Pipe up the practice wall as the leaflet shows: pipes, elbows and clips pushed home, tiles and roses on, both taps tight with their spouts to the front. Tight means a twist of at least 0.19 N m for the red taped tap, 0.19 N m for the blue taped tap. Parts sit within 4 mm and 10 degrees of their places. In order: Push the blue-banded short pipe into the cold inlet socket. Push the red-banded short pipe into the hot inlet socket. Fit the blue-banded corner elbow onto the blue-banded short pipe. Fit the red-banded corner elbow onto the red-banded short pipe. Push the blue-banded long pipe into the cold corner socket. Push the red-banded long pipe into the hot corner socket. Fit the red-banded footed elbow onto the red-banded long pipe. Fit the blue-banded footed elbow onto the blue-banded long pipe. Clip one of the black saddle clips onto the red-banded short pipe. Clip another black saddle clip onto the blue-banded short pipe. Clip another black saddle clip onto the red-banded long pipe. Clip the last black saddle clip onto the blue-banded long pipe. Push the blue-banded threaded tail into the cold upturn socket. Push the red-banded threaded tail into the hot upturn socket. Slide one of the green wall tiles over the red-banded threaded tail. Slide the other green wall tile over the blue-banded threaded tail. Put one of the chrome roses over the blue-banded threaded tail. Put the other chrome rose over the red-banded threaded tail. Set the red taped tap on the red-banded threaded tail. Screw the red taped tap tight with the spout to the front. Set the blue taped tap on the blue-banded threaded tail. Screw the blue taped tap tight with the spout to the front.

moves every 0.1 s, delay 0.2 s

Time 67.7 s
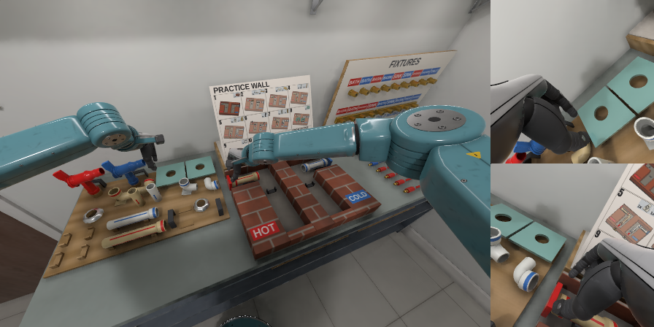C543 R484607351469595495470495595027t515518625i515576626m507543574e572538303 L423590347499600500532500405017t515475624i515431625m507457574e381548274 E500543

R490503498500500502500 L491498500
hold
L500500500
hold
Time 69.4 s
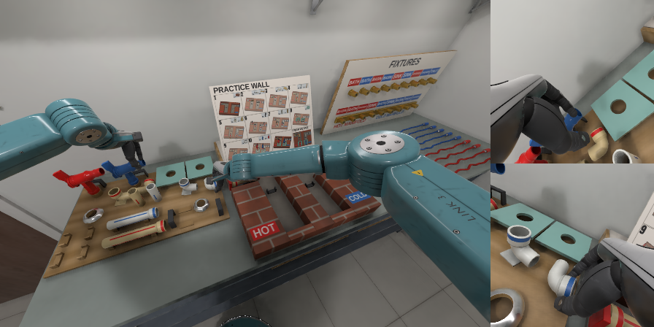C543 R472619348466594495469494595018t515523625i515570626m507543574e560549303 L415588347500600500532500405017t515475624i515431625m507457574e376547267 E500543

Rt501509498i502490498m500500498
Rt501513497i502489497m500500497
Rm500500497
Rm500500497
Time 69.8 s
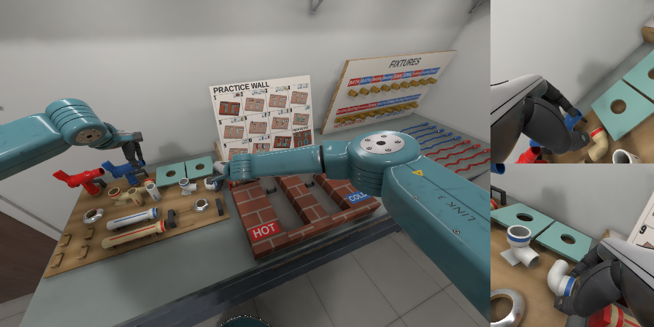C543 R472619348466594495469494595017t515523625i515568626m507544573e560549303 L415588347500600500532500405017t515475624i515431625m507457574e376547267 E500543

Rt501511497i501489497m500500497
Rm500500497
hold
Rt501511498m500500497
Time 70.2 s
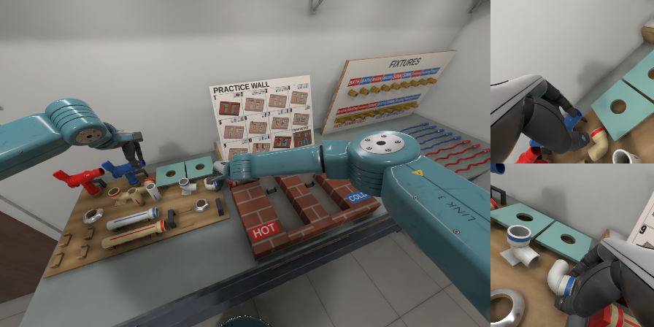C543 R472619348466594495469494595016t515524624i515568625m507544569e560549303 L415588347500600500532500405017t515475624i515431625m507457574e376547267 E500543

R500494500
R500485500m500500497
R504477498
R510473493
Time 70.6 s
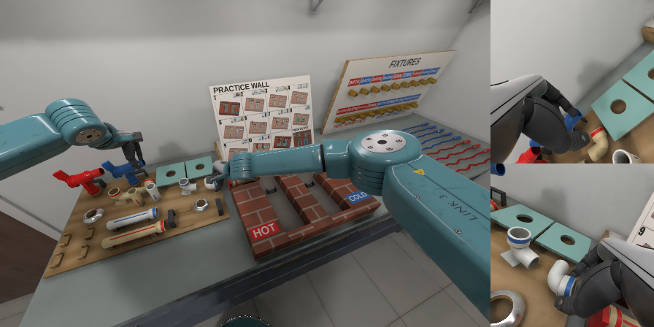C543 R472617348466594495469494595017t515524624i515567625m507544565e560549303 L415588347500600500532500405017t515475624i515431625m507457574e376547267 E500543

R521475486m500501499e528479499
R532482478e539482496
R541488472e547488492
R545493469e550492488
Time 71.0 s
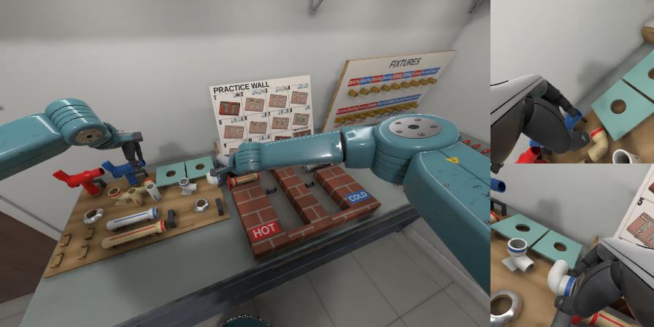C543 R479607344466594496470494595017t515524624i515567625m507544563e567542303 L415588347500600500532500405017t515475624i515431625m507457574e376547267 E500543

R545495468e548494485
R544496469e546495482
R538497473
R528498480
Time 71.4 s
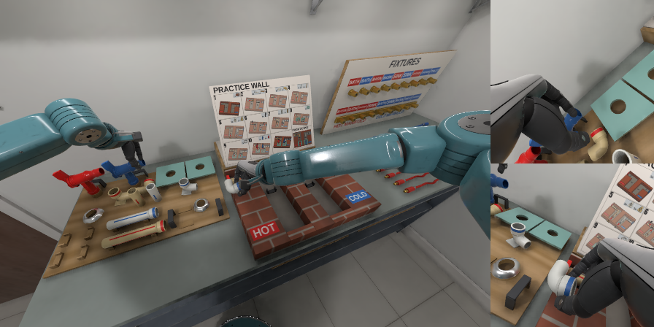C543 R497603331466594496470493595017t515524624i515567625m507545563e588538298 L415588347500600500532500405017t515475624i515431625m507457574e376547267 E500543

R517499488
R507500495
hold
hold
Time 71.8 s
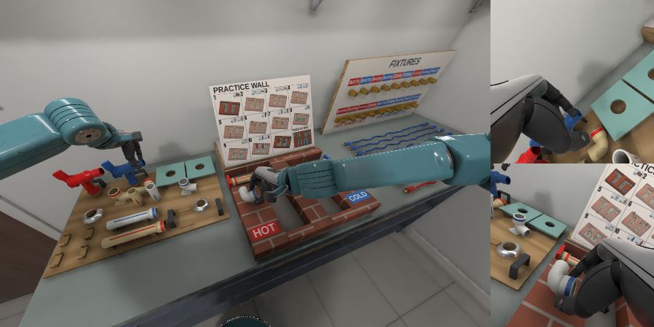C543 R508602324466594496470493595017t515524624i515567625m507545563e601537292 L415588347500600500532500405017t515475624i515431625m507457574e376547267 E500543

hold
R500505500t501520495i503481495m500500501
R501510500t503531489i505471489
R501511501t504534487i506468486
R500510501t502526492i504475491m500500499
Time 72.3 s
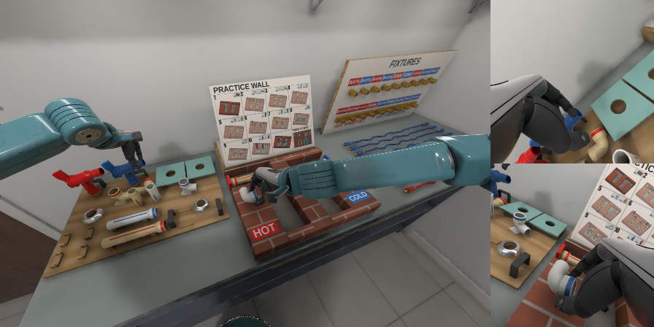C543 R508603324466594495469494595017t515524624i515567625m507545563e601538292 L415588347500600500532500405017t515475624i515431625m507457574e376547267 E500543

R499507500t500508498i501491498m500500499
Rt500499500i500501500
Rt500498500i500501500
Rt500498500i500502500m500500501
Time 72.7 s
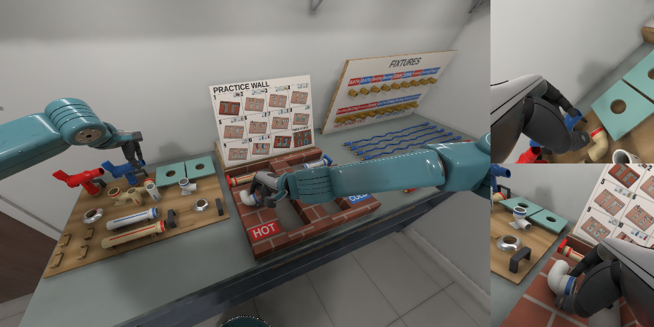C543 R508607324466594495469494595016t515525624i515567625m507545563e601541292 L415588347500600500532500405017t515475624i515431625m507457574e376547267 E500543

R500500500499500499500t500498500i500502500
Rt500495500i500506500m500500502
R500500500500500500500t500493500i500508500m500499505
Rt501496500i501506500m499499507
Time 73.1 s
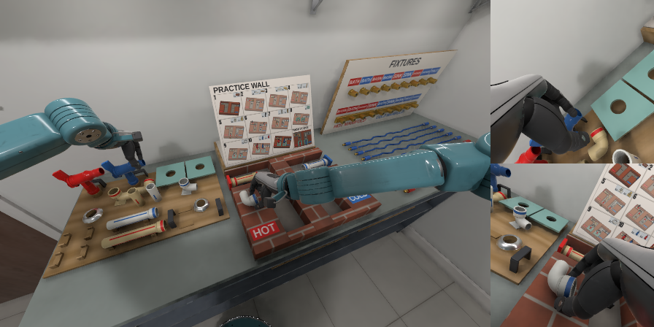C543 R508607324467594495469495595020t515522624i514570626m507545564e600541292 L415588347500600500532500405017t515475624i515431625m507457574e376547267 E500543

Rm499499507
Rm500500505
Rm500500503
hold
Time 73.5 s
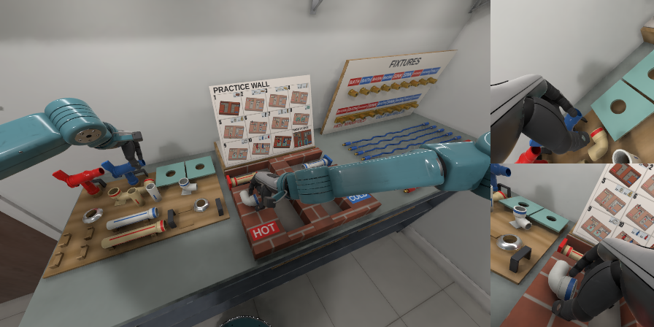C543 R508607324467594495469495595029t515516624i515578626m506543571e600541292 L415588347500600500532500405017t515475624i515431625m507457574e376547267 E500543

hold
R501498500
R504490500
R506482501e505484496
R507481501e506482495
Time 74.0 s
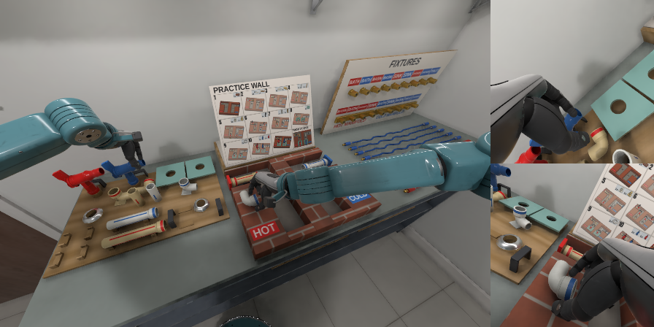C543 R508607324467594495469495595029t515516624i515578626m506543574e600541292 L415588347500600500532500405017t515475624i515431625m507457574e376547267 E500543

R506484501
R503490501
hold
hold
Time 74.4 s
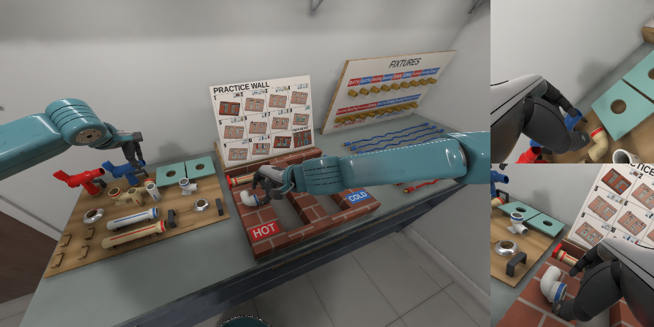C543 R510600324467594495469494595029t515516624i515578626m506543574e603535290 L415588347500600500532500405017t515475624i515431625m507457574e376547267 E500543

R500500500
R500500500500498499500t500503500i500497500
R496500501502486496500t500504500i500496500
R491500502504473494500t500514498i501486498m500500498
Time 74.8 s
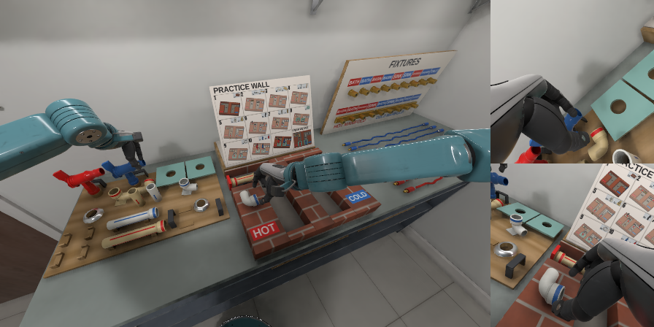C543 R511599324467594495469495595029t515517624i515578626m506543574e603534290 L415588347500600500532500405017t515475624i515431625m507457574e376547267 E500543

R489500503505468493500t500501500i500498500m500500501e479468507
R490499503505467492500t500499500e471459508 Le500502500
R491498504505470493500i499504501e469464506
R492498504504475494500e483493506
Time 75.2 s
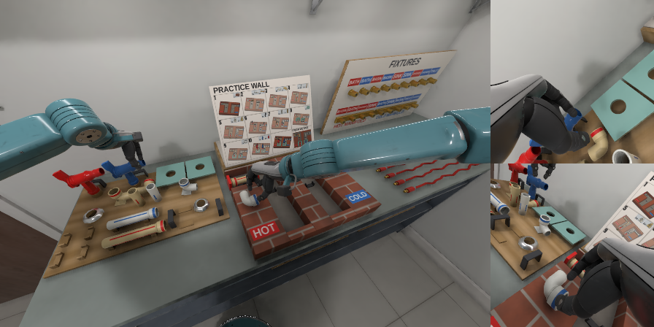C543 R507599325479597489436494576018t515524624i516570625m506543574e599526292 L415588347500600500532500405017t515475624i515431625m507457574e376547267 E500543

R493499503504477494500e498520507 Le500497500
R492500501504473494500e501532508
R490499501504467493500e489529511
R488500501505464491500
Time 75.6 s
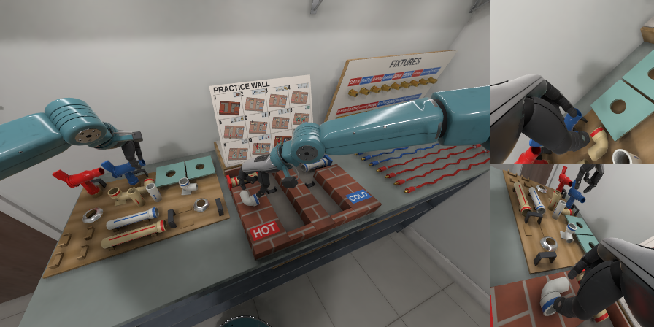C543 R505599326492599490412498547022t515521624i515573626m506543575e591522294 L415588347500600500532500405017t515475624i515431625m507457574e376547267 E500543

R488499502506463491500
R490500501505465492500
R491500501505469493500
R493500501504478495500
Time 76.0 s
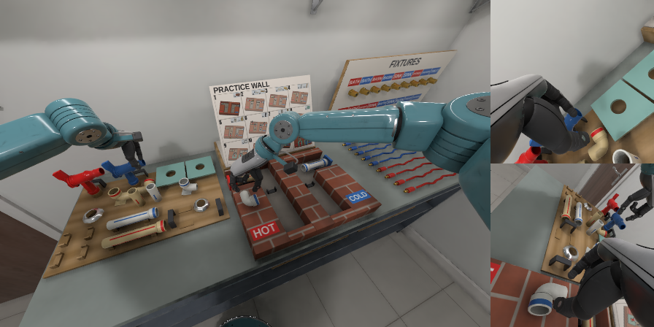C543 R500598327508600497400508497022t515521624i515573626m506543575e584532299 L415588347500600500532500405017t515475624i515431625m507457574e376546267 E500543

hold
hold
R501502500500500500500
R502511501e500502500
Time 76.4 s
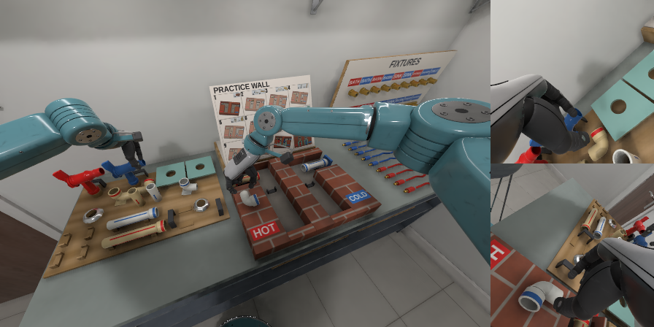C543 R498598328513599504405514472022t515521624i515573626m506543575e575535302 L415588347500600500532500405017t515475624i515431625m507457574e376546267 E500543

R503520501
R503523501
R503521501
R502513500
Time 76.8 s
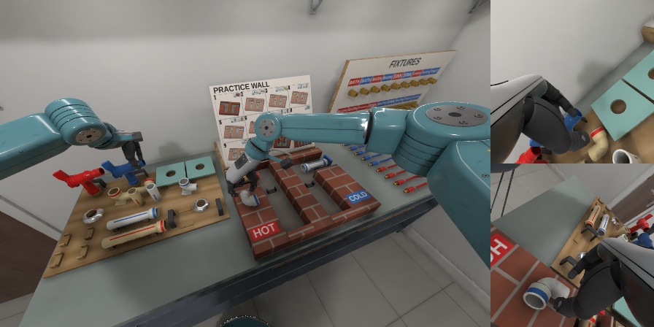C543 R499604328513599504405514472022t515521624i515573626m506543575e575536302 L415588347500600500532500405017t515475624i515431625m507457574e376546267 E500543

hold
hold
Rt500502500i500495499
Rt500504500i500493499
Ri500494500
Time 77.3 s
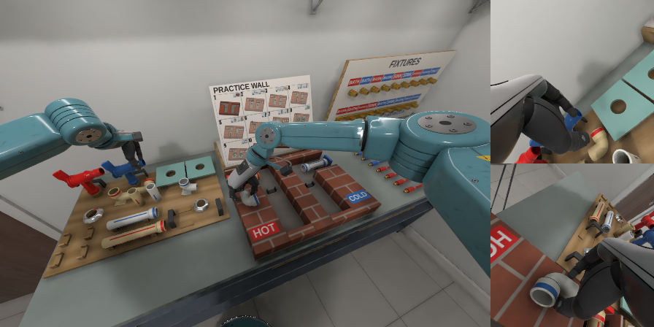C543 R500608328513599504405514472022t515521624i515573626m506543575e575540302 L415588347500600500532500405017t515475624i515431625m507457574e376546267 E500543

Rt500503500i500496500
Rt500503500i500496500
Rt500503500i500495500
Rt500503500i500499500
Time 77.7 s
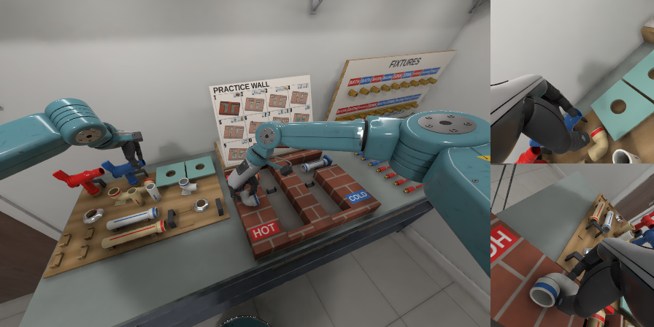C543 R500608328513599504405514472015t515525624i515567625m506543575e575540302 L415588347500600500532500405017t515475624i515431625m507457574e376547267 E500543

Rt500502500i501497499m500500499
Rt500505499i501493498m500500498
Rt500509498i501489497m500500497
Ri501491497m500500497
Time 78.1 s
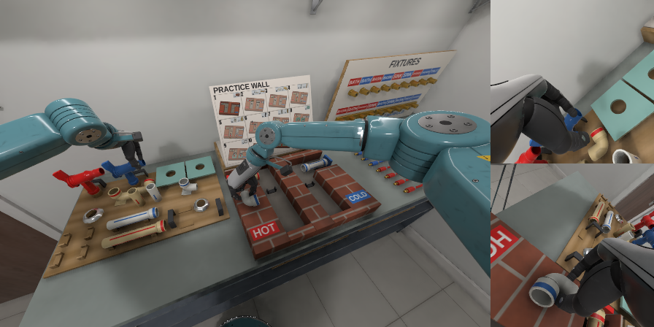C543 R500608328513599504405514472013t516526624i515565626m506543574e575540302 L415588347500600500532500405017t515475624i515431625m507457574e376547267 E500543

Rt500511497i501490497m500500497
Rm500500497
Rt501511498m500500497
Rt501510498m500500497
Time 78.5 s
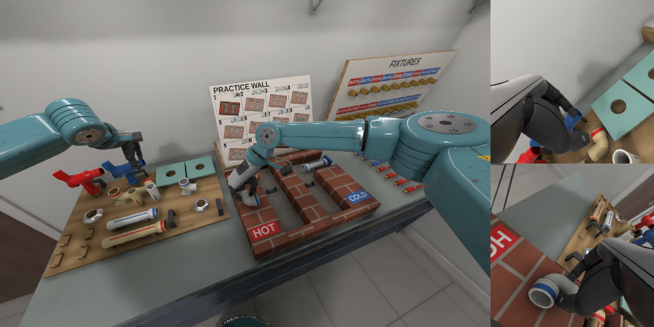C543 R500608328513599504405514472011t515527624i515563625m506543571e575540302 L415588347500600500532500405017t515475624i515431625m507457574e376547267 E500543

R500498500 L500500500500502501500t500503500i500497500
R500487500m500500497 L499502500500513504500t500507500i500493500
R500476500 L498504500500525507500
R500471500m500500497e501482499 L497505499500533508500
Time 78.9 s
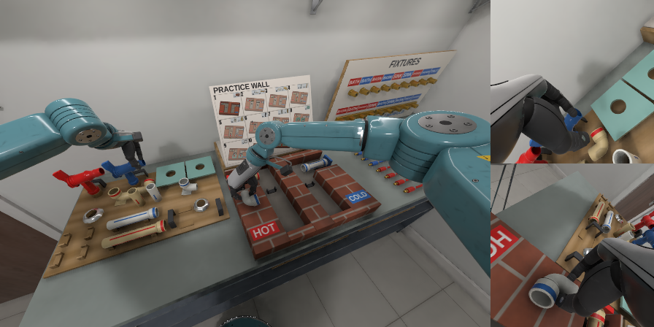C543 R500608328513599504405514472011t515527624i515563625m506544567e575540302 L415588347500600500531500405018t515476624i515430625m507457574e376546267 E500543

R500473500 L497505500500535508500
R500483500 L497505500501536508500
R500494500m500501499 L498506500501536509500
L497510500502535509500
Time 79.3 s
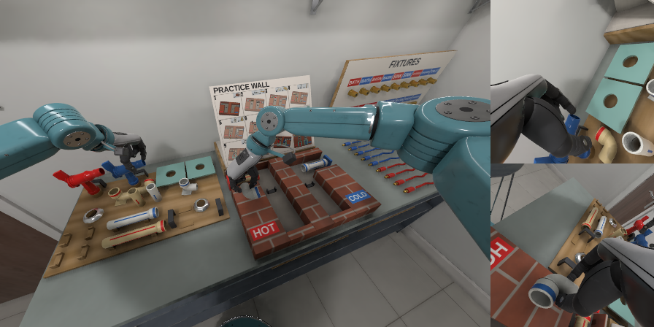C543 R500597328513599504405514472011t515527624i515563625m507544564e576534302 L413590347489599502488501401027t515482624i515424625m507457574e373546262 E500543

L496516499503535508500
L495527498505535507500
L495536499506535506500
L496535499505531505500
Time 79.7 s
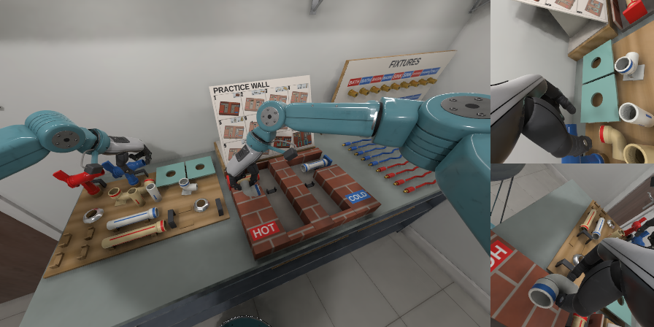C543 R500596328513599504405514472012t515527624i515563625m507545563e576533301 L412595347480597513440499420027t515482624i515424625m507457574e372547259 E500543

L497528499505524504500
L499516499503514503500e501502502
hold
hold
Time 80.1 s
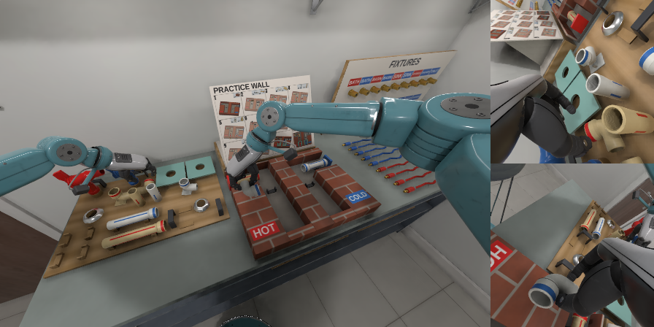C543 R500596328513599504405514472012t515527624i515563625m507545563e576533301 L410608347483594529412499453027t515482624i515424625m507457574e372551258 E500543

L500500500
hold
hold
L498510503499506501500
L497519507498511502500
